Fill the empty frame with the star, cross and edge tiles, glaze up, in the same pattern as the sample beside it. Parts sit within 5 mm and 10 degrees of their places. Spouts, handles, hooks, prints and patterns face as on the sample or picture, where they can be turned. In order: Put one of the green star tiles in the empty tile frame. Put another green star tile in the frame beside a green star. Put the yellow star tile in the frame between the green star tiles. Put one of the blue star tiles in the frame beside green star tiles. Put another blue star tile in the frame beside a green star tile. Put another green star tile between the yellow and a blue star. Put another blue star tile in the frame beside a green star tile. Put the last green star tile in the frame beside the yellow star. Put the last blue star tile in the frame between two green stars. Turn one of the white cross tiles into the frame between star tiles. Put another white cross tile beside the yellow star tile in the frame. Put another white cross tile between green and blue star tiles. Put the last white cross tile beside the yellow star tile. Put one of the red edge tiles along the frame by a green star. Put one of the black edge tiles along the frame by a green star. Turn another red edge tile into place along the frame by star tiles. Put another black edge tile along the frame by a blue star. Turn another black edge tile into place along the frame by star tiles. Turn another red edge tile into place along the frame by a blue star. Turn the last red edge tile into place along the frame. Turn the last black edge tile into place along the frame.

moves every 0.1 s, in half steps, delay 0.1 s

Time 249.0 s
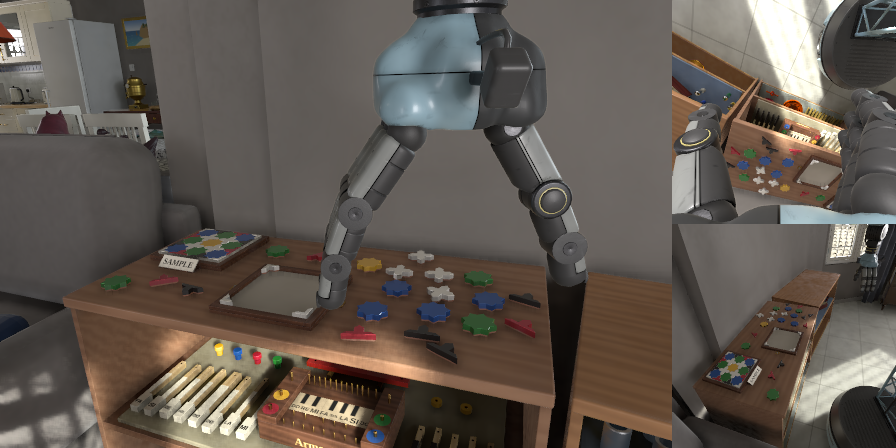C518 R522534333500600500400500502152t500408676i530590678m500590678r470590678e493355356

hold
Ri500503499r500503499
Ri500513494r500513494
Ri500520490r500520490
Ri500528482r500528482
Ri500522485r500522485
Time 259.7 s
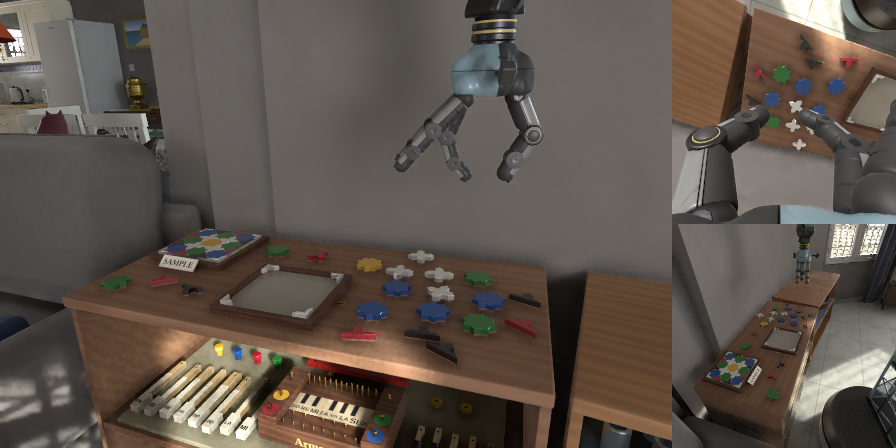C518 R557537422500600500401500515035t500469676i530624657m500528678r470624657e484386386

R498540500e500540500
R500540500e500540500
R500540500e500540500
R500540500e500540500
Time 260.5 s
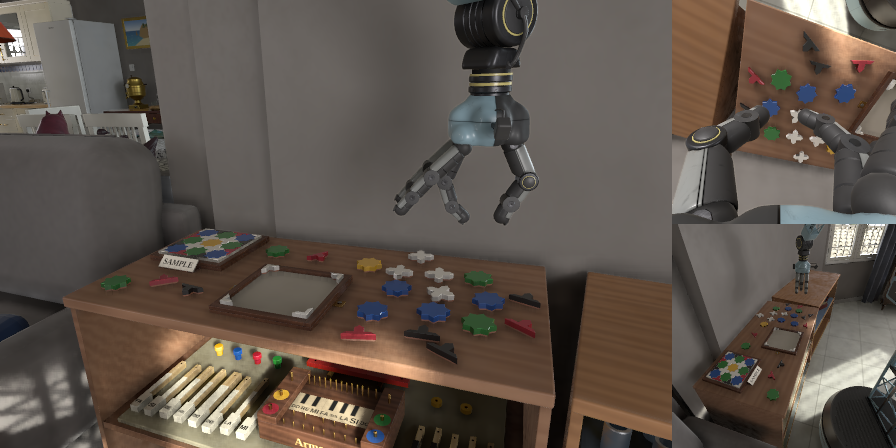C518 R557553423500600500401500515035t500469676i530624657m500528678r470624657e484402386

R498542498e498542500
R500544500e500544500
R500542502e502544500
R500540500e500542500
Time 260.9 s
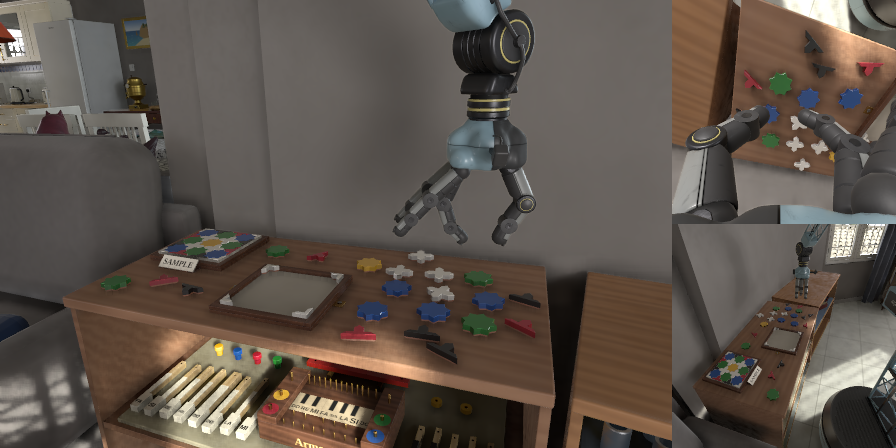C518 R557562422500600500401500515035t500469676i530624657m500528678r470624657e484411386

R500542500e500544500
R500544500e500544500
R500544500e500542500
R498542500e500542500
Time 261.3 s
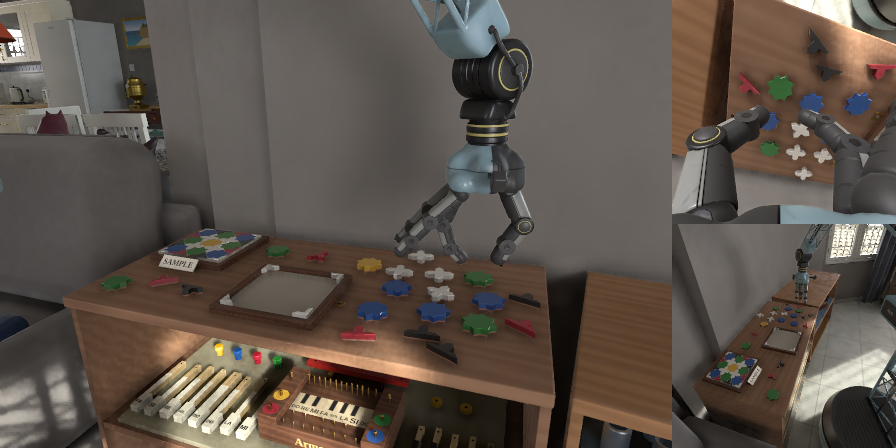C518 R557571422500600500401500515035t500469676i530624657m500528678r470624657e484420386

R498542500e500542500
R500542500e500542500
R500538500e500540500
R500530500e496536498
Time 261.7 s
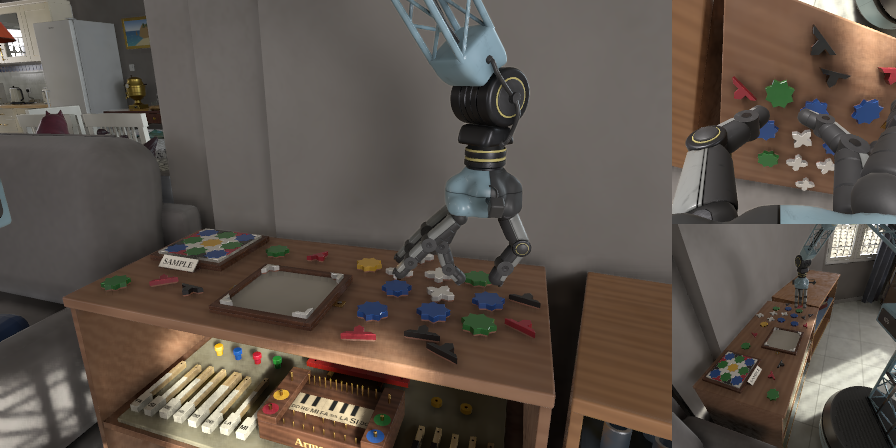C518 R557580422500600500401500515035t500469676i530624657m500528678r470624657e484429386

R500522500e496528498
R500516498e498518498
Re500508500
hold
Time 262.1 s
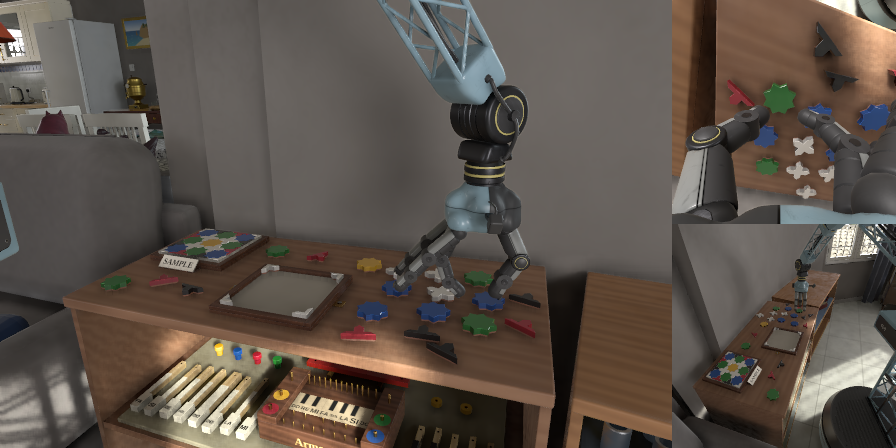C518 R557584422500600500401500515035t500469676i530624657m500528678r470624657e483433385

hold
R500508502
R502518504
R502528506498502500500
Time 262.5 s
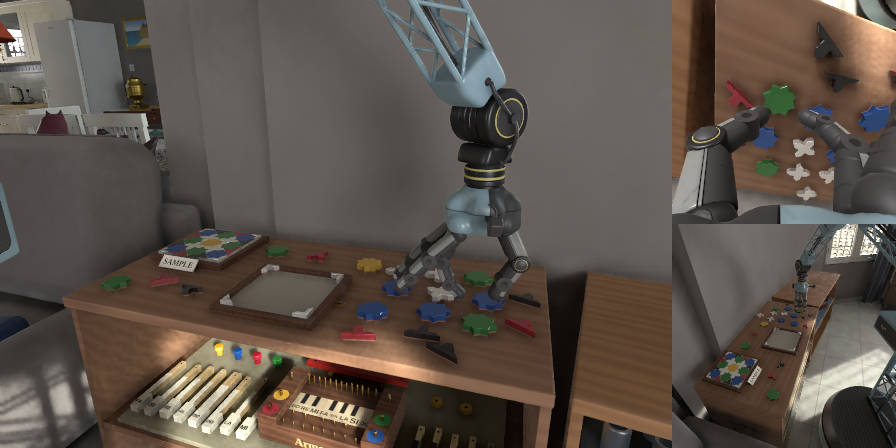C518 R557586423500600500401500515035t500469676i530624657m500528678r470624657e484434386

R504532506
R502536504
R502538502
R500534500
